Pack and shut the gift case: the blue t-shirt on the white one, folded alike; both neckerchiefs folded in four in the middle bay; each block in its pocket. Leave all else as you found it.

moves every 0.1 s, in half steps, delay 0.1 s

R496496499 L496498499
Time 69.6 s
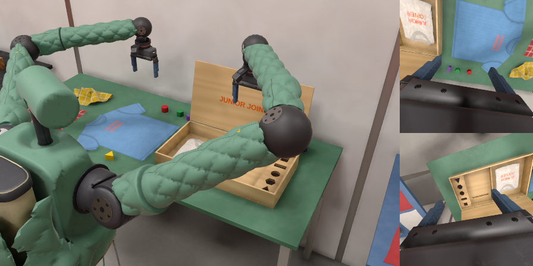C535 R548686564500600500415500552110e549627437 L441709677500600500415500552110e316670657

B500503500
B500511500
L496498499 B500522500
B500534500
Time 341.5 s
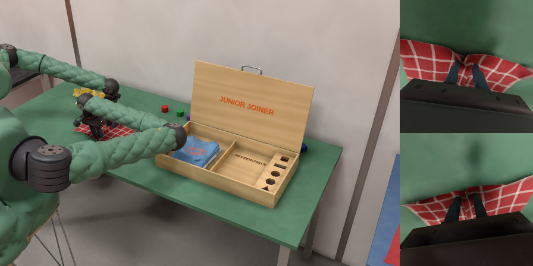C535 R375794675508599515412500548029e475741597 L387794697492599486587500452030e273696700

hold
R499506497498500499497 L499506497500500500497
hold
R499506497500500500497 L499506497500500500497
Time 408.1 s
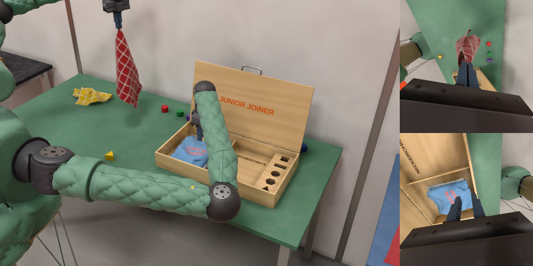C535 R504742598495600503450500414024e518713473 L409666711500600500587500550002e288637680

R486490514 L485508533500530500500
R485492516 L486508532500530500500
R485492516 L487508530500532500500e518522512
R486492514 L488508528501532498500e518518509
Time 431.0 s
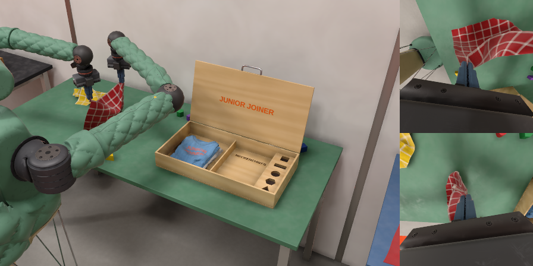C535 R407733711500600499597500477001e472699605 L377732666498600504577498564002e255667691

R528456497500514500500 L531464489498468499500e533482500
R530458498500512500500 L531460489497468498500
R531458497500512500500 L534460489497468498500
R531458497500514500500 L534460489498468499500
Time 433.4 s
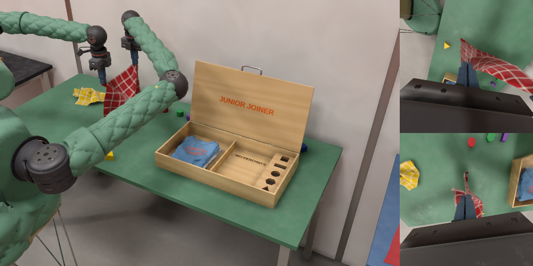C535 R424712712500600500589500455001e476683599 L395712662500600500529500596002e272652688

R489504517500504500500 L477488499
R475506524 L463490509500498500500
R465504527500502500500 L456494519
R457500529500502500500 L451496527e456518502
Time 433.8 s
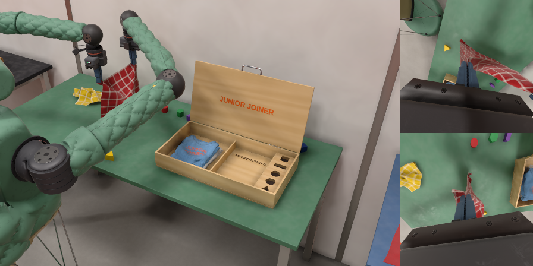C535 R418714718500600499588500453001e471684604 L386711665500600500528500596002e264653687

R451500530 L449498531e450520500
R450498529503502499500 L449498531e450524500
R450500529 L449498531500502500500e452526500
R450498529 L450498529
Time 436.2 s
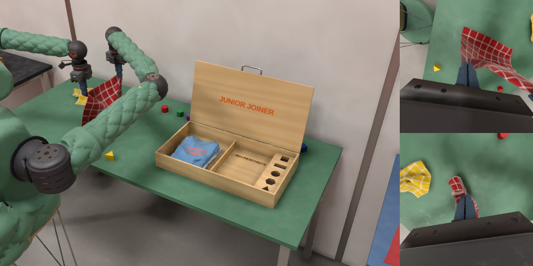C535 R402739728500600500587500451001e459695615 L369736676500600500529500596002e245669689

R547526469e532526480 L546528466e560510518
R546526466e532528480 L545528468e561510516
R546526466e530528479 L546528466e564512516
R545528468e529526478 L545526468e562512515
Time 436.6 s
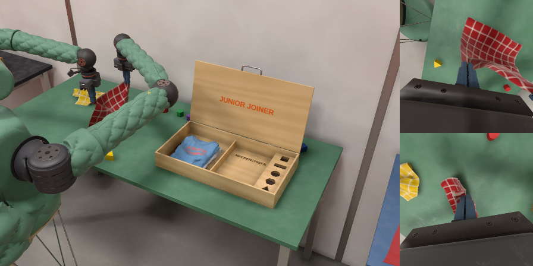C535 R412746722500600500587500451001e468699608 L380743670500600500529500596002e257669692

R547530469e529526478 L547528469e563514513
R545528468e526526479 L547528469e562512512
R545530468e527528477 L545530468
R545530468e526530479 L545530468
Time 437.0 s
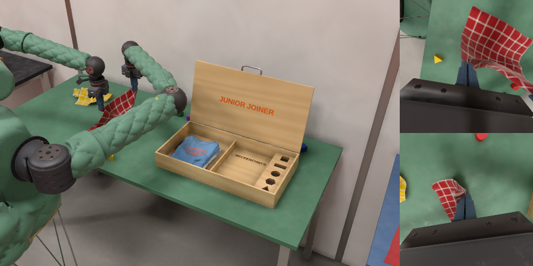C535 R423754715500600500587500451001e477703601 L391751663500600500529500596002e270670694

R544532469e524530478 L544532469
R543532471e524522475 L543534468
R541536470 L541536470
R535532475 L535532475
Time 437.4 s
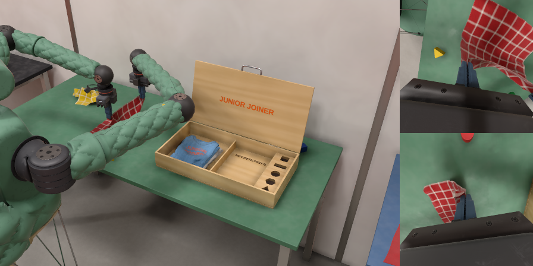C535 R431761710500600500587500451001e484707594 L399758657500600500529500596002e283673695

R528532480 L528532480
R517526485 L517528485
R511518491 L511520491
R503508495 L503508495
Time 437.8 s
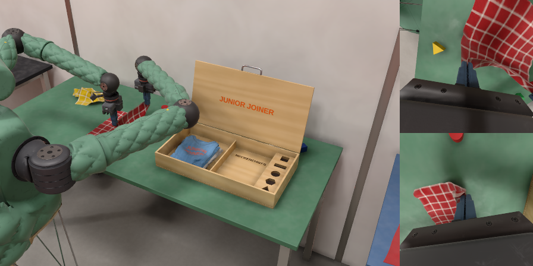C535 R436767707500600500587500451001e487710591 L404764655500600500529500596002e289676696

hold
hold
R499496497
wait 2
L500498500
hold
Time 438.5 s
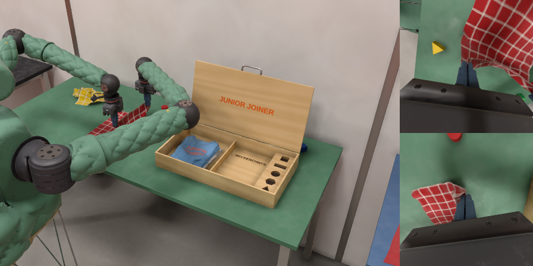C535 R436767707500600500587500451001e487711590 L404765655500600500529500596002e289677696

hold
L499496497
hold
R496498499 L496496499
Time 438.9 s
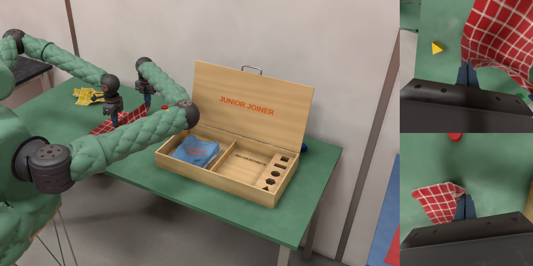C535 R436767707500600500587500451001e487711590 L404765655500600500529500596002e289677696

R489498502 L487498501499498497500
R479498506 L478500505497496493500
R473498508 L470500509498494492500e456516505
R466500511 L465500513497494491500e447514504
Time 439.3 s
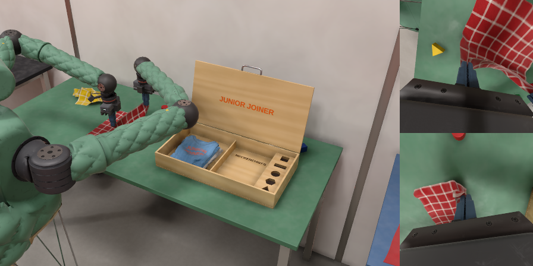C535 R432768708500600500587500451001e485711593 L400765656504600499527500596002e282678697

R462500513 L460500514498494489500
R461500515 L458500516498494489500
R464502515 L460500517498492489500
R463502516e465504535 L461500515498490489500
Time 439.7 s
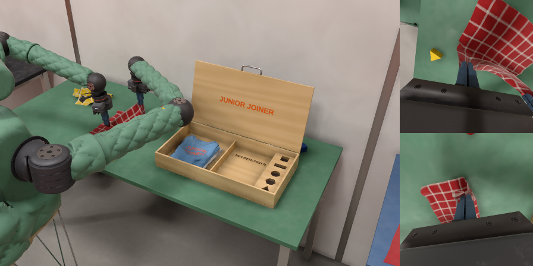C535 R423769712500600500587500451001e480712598 L390766661513599497521500598002e267681697

R463502516 L461502515498490489500
R461502515 L461504515498492489500e434526495
R463504516 L462504518497492486500e432524491
R465508517 L463508516498492484500
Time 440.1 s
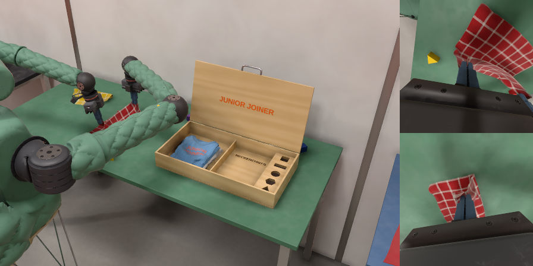C535 R415770717500600500587500451001e474711603 L381767665523597497514500599002e251685694

R466512516 L464514515498492484500
R467514514502502501500 L467518514497492486500
R467516514 L468520515499492487500
R470518513500502500500 L470522513500492486500
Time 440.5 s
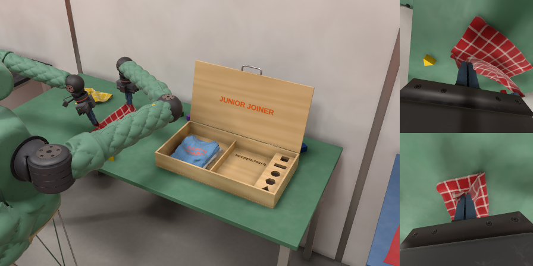C535 R408774720500600500587500450001e469714608 L374772668534594497509500600002e236692691

R470520513500502500500 L470524513500492486500
R472520513 L470526513500494486500
R472522513 L471528512500494486500e451528480
R472524513500502500500 L472528510500492486500
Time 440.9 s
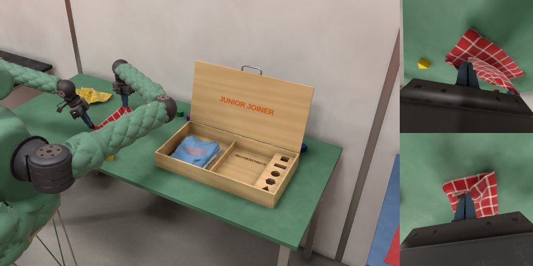C535 R401780724500600500586500450001e463717612 L367778672544590499504500600002e223698686

R475524512 L473530511499492487500
R477528509 L476532511499492487500
R483532508502502501500 L480534508500492486500
R484534506502504501500e469522518 L484534506501494488500
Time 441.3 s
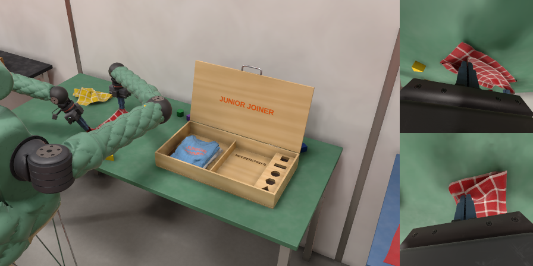C535 R397786726500600500586500449001e458721615 L363784674552586501498500600002e213705681

R487530506 L488532504501494491500
R492524502 L492526502500496493500
R497520498500502500500 L496518499500498493500
R499510497 L498508499501498496500
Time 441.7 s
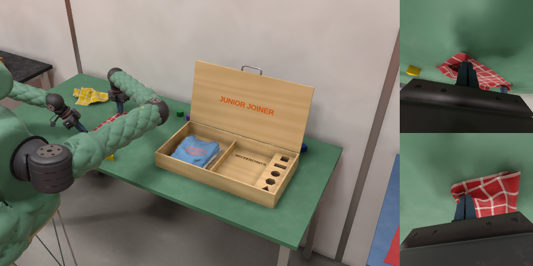C535 R395792727500600500585500447001e456724616 L360791675557582502495500600002e209709679

R501502498 L499502497
hold
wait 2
R501498498
R502500501 L501500496
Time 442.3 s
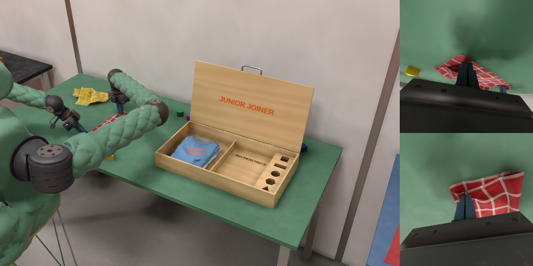C535 R395793727500600500585500447001e456724616 L360791675557582503495500600002e208709678

R503502502 L498502496
R505502503 L498502496
R505502503 L498500496
R504500501 L499500494
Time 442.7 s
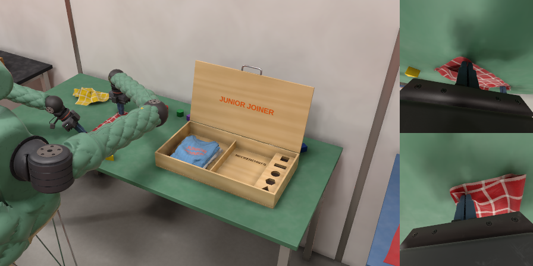C535 R396794729500600500585500447001e455725616 L360792675558582503495500600002e208710678

R503498499
hold
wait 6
R499496497500500500527 L502498497500500500528
hold
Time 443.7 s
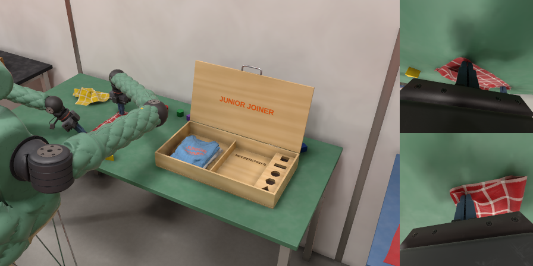C535 R396794729500600500585500447001e455725616 L360792675558582503495500600002e208710678

hold
hold
hold
hold
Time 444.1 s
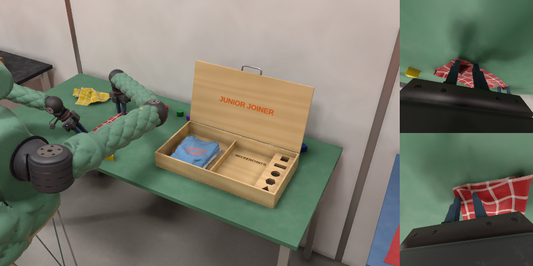C535 R396794729500600500585500447028e455725616 L360792675558582503495500600030e208710678

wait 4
R502482497500502500532 L494486494501502503530
R502466497 L488472492500504507500
R499448497500504500500e487496508 L486458496501506510500e502472501
R499440497500506500500e489474509 L487450498501508513500
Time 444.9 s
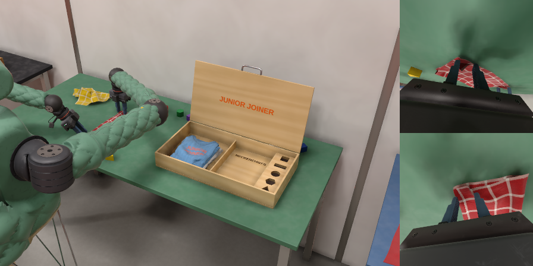C535 R396790729500600500584500446057e455723616 L358789674555584502497500600049e207707677

R503446495500516500500 L490452501501510513500
R506456492499526502500 L496462502499512512500
R508466484498530503500 L502470508501512510500
R516466479498534503500 L506470516502514511500
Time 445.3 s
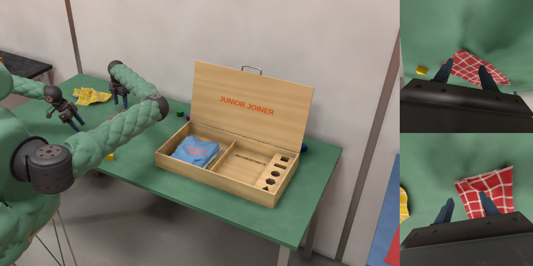C535 R397780728499600499576500435060e457717615 L356780675547588498505500600060e208702678

R520466473498536503500 L508470520502514511500
R523466469499534502500 L510468521502514508500
R523466465499532502500 L511470524502512508500
R524466461498534503500e527492482 L513470528502514511500
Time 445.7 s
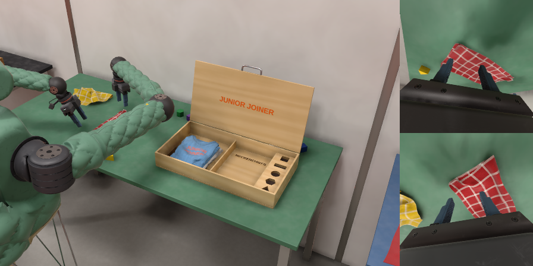C535 R402772722497600499554501416060e465716611 L358774681540591494516499599060e213698681

R526470460498534503500 L513472530502514511500
R525472462498534503500 L515472529502514508500e538478518
R520476463498534503500 L514478526502512508500e538482518
R517480463498534503500 L514480526503512509500
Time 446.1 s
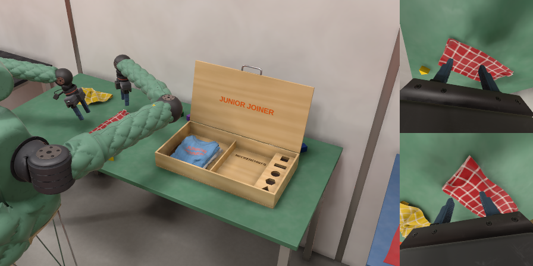C535 R406767715494600498534500406060e473713604 L361769687534594492525500597060e219693684

R513486463499534504500 L513484523503512509500
R512486464499536504500 L514484522503512507500
R507488464499534504500 L514486522503512507500
R504490462499532504500 L514486522503512507500
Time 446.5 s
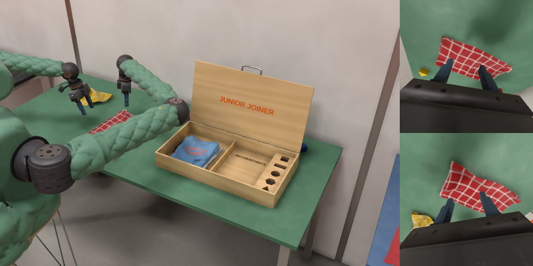C535 R409765708491600500508501400060e480714598 L364766692527596490534500594060e225691687

R503490459501534506500 L514486522504510505500
R504490455501534506500 L514488522504510505500
R500490452501534503500 L517488521503512507500
R498490453501534503500e520504477 L517488521503512507500e547492516
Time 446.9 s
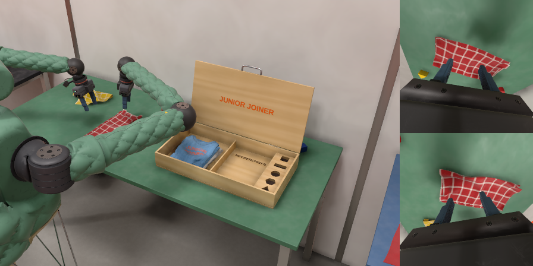C535 R410763699488599503483501401060e487715591 L367764698522597490541500591060e232690689

R498492453501534506500e522504474 L516490523504510505500e543490514
R496494452501532506500 L514492522504510505500
R495494453499530504500 L514494519503510507500
R495494461499526504500 L513494516502510504500
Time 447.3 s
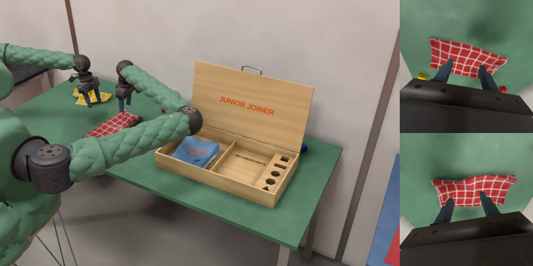C535 R409762689487599507459501409060e493716584 L370763703517598491549500587060e238687691

R497496469501520503500 L511496512502508504500
R498498477499514502500 L507496507
R499496487 L504496501502502501500
hold
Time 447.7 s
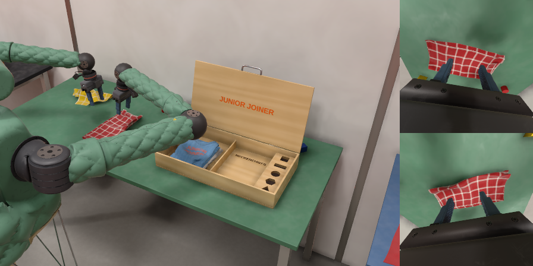C535 R408762684486599509447500415060e495716580 L372762706514599491553500585060e241687692

hold
hold
R498506499 L506506494
R496516499 L511514491
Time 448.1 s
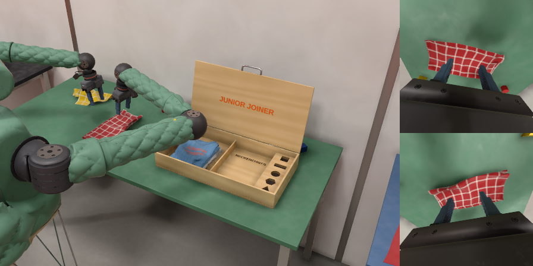C535 R408763684486599508447500415060e495717581 L373763705514599491553500585060e241687692

R493526500 L515524488
R492532502 L519530486e531512511
R489536502 L521536483e536512512
R488538504 L522540481
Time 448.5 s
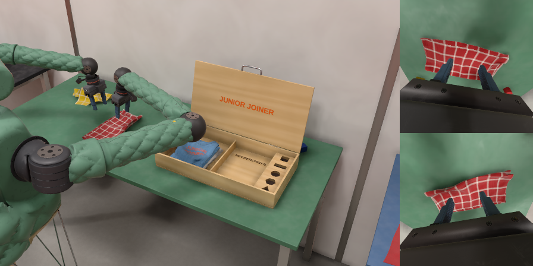C535 R406770684486599508447499415060e493720582 L376770703514599491553500585060e246689694

R488540504 L521542483
R487544501e488524511 L521544483
R490546501 L519544486
R492546502 L513546487
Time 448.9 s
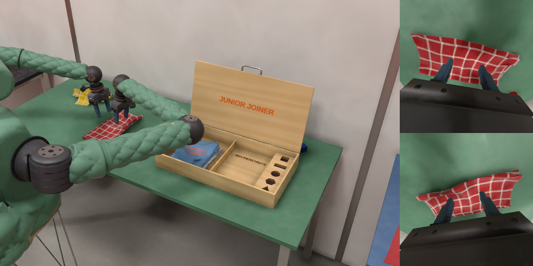C535 R403780686486599508447500415060e492725583 L381780700514599491553500585060e251693696

R496548499 L508548491
R498548499 L505546496e522524507
R498542499 L502542497
R498536499 L501534496
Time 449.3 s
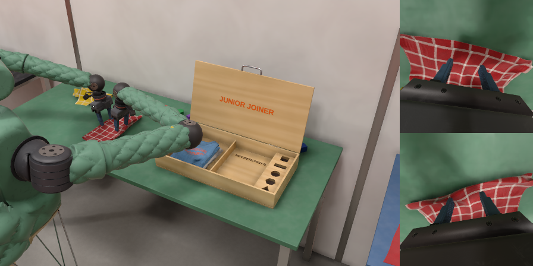C535 R403790686486599508447499415060e490730584 L382791699514599491553500585060e254697697

R499528497 L501526496
R499518497 L501518496
R501506498
L501508498
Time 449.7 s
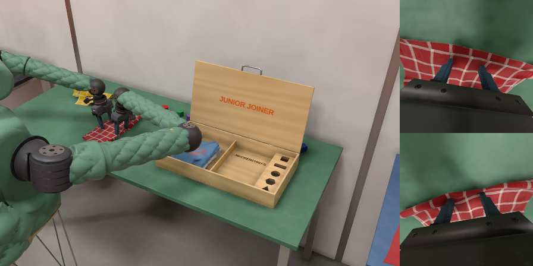C535 R402794686486599509447500415060e490733583 L382794699514599491553500585060e254699697

R501504498500500500500 L501508498
hold
R499504497500500500497 L501508498500500500497
R499504497500500500508
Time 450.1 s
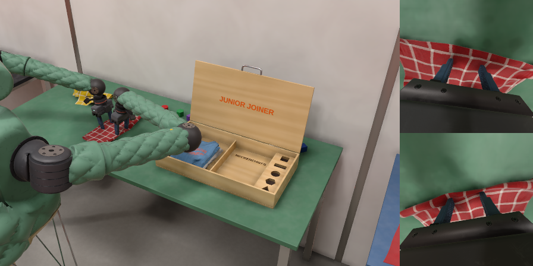C535 R402794686486599509447500415060e490733584 L382794699514599491553500585057e255699697

L499508497500500500497
R501504498500500500497
L499508497500500500497
hold
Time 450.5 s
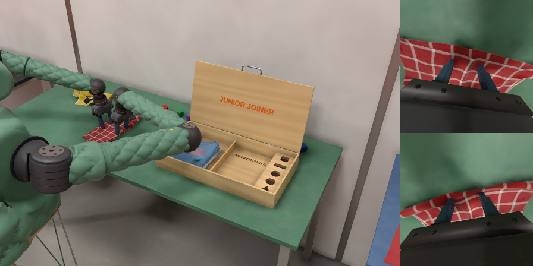C535 R403794686486599509447500415055e490733584 L382794699514599491553500585052e255699697

R499504497500500500497 L499508497500500500497
hold
R499504497500500500497 L499508497500500500497
hold
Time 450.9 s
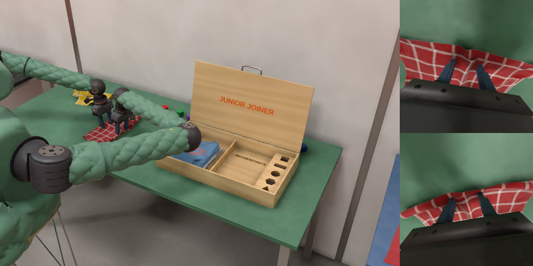C535 R403794686486599509447500415049e490733584 L382794699514599491553500585047e255699697

R499504497502500501497 L499508497500498500497
hold
R501504496500500500497 L499508497500500500497
hold
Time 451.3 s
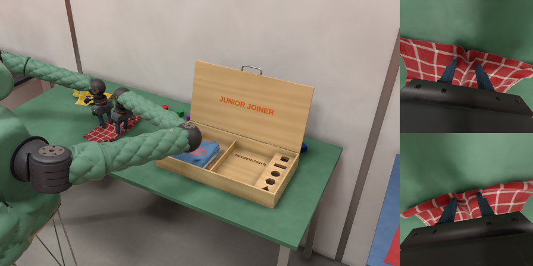C535 R403794686486599509447500415043e490733584 L382794699514599491553500585042e255699697

R499504497500500500497 L499508497500500500497
hold
R501504498500500500497 L499508497500500500497
hold
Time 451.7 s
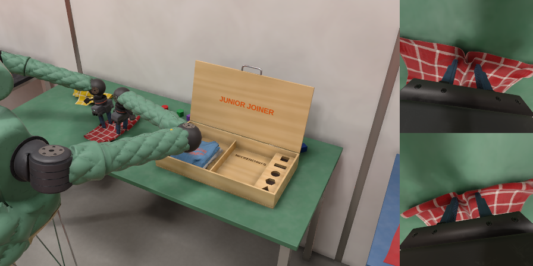C535 R403794686486599509447500415038e490733584 L382794699514599491553500585037e255699697

R499504497500500500497 L499508497500500500497
hold
R499504497500500500497 L499508497500500500497
hold
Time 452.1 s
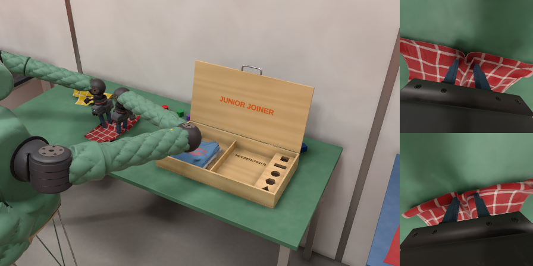C535 R403794686486599509447500415032e490733584 L382794699514599491553500585032e255699697

R501504496500500500497 L499508497500500500497
hold
R499504497500500500497 L499508497500500500497
hold
